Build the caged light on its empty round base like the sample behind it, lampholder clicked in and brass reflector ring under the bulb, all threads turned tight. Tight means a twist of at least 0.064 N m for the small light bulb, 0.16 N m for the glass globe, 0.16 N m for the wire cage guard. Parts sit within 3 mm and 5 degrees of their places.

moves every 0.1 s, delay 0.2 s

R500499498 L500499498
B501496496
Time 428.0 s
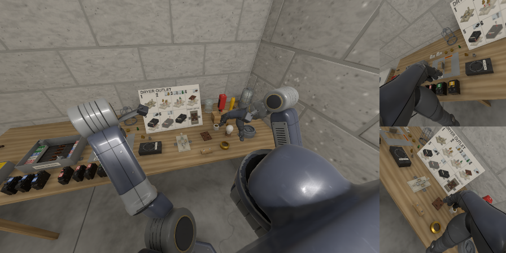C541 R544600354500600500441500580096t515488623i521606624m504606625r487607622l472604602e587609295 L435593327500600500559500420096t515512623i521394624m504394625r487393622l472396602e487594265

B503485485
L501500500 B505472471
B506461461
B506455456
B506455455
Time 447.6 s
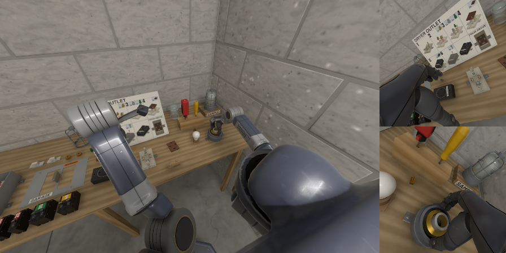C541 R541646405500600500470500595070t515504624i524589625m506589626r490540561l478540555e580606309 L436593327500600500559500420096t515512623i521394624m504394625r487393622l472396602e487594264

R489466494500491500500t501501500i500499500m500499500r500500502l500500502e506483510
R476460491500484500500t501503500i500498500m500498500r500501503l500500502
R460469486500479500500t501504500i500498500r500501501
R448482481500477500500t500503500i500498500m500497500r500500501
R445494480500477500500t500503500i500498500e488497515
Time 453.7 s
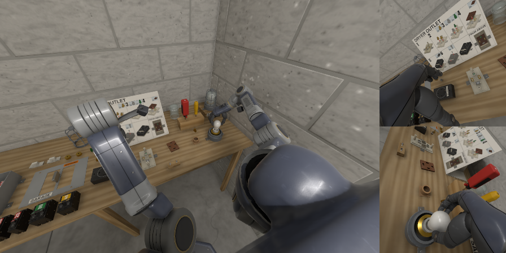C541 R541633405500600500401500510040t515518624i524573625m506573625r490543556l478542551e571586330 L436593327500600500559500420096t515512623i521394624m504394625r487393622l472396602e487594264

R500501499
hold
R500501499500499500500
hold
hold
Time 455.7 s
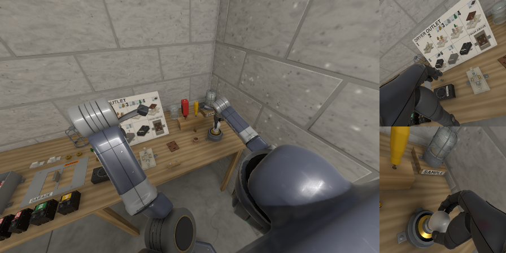C541 R541634406499600500554500584039t515518624i524572625m506573625r490543556l478542551e571604321 L436593328500600500559500420096t515512623i521394624m504394625r487393622l472396602e487594265

R499504499499548500500e464488528
R499504499499548500500e460487526
R499504499500547499500e459484524
R498504499500540499500
R498504499500531500500t504521496i499491499m500490498
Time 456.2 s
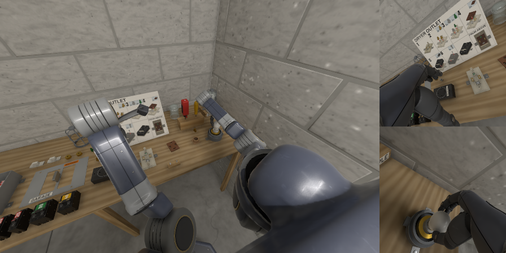C541 R542634406500600500600500510039t514518624i524572625m506573625r490543556l478542551e552596336 L436593328500600500559500420096t515512623i521394624m504394625r487393622l472396602e487594265

R499502499500518501500t502509499i500496499m500495499
R499500499500507501500t500499500i500500499m500499500
R499499499t500498500i500501500m500501500
R499498499500499500500t500497500i500503500m500502500
R498497498500490500500t500496500i500504501m500503500
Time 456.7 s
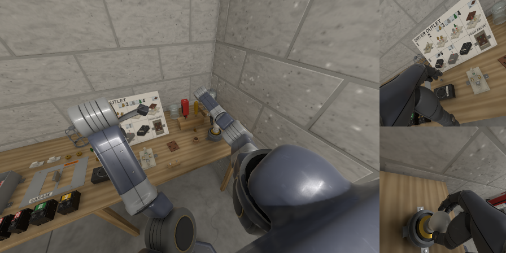C541 R541634405500600500598500479043t514516624i524574625m506575625r490543556l478542551e544591339 L436593327500600500559500420096t515512623i521394624m504394625r487393622l472396602e487594264

R499497498500478500500t500491500i500510500m500511499r500498504l500498502
R500498498500465500500t500493500m500511499r500499503l501498503e531515484
R501499498500454500500m500508500r500498507l501498506
R500499498500449500500t501499500m500502500e542515473
R500498498500448501500m500499500r500500504
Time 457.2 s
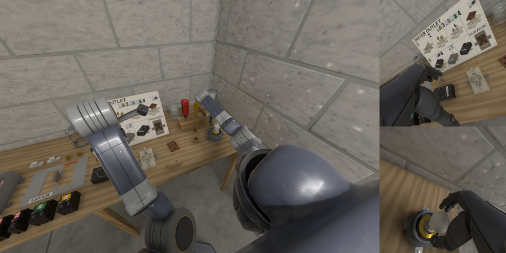C541 R541633405500600500592500540063t514508624i524584625m506587625r490541561l479539556e557598332 L436593327500600500559500420096t515512623i521394624m504394625r487393622l472396602e487594264

R499498498500448501500r500500502l500500502e538509470
R499499498500448500500r500500502l500500502
R499499499500448500500e529503473
R500498499500448501500
R500498499501451501500r500499501
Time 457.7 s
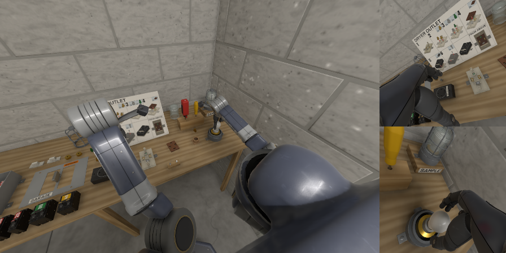C541 R541633405501600499515501599062t515508624i524585625m506586625r490541565l479539559e577602316 L436593327500600500559500420096t515512623i521394624m504394625r487393622l472396602e487594264

R501498500501454501500e512491494
R501498499500454500500
R501498499500455501500e502484511
R500498500500454501500
R500497500500452500500
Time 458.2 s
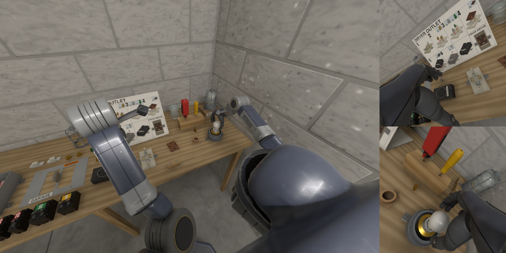C541 R541633405500600499439501579062t515508624i524585625m506586625r490540566l479539559e583597314 L435593327500600500559500420096t515512623i521394624m504394625r487393622l472396602e487594264

R499498499500453500500t500507500i500494500m500495500
R499498498501460501500
R499498498501470501500i500494500m500495500
R500498498501484500500t500504500i500495500m500495500
R500498498t500504500i500495500
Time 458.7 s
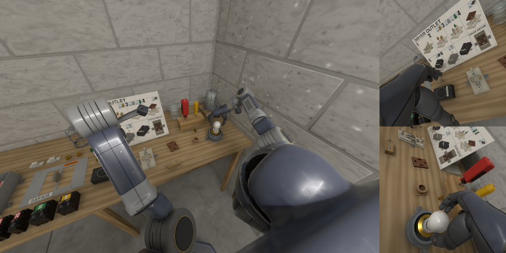C541 R541633405500600500401500514051t515514624i524579625m506581625r490540566l479539559e572587329 L435593327500600500559500420096t515512623i521394624m504394625r487393622l472396602e487594264

Ri500496500m500496500
Rt500499500i500496500m500496500
Ri500501500m500496500
Rm500496500
Rm500496500
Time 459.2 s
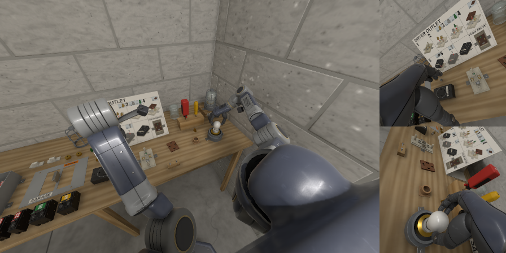C541 R541633405500600500400500510045t515515624i524575625m506574625r490540566l479539559e571587330 L436593327500600500559500420096t515512623i521394624m504394625r487393622l472396602e487594264

Rt500501500m500501500
Rt500510499i499495500m500497499r500500499l500500499
Rt501519498i499491499m500493498r500500497l500500497
R500500498t502523496i499489498m500489497l501500497
R500500497r500500497
R500500497t502523495i499488498m500487497r500500497l501501498
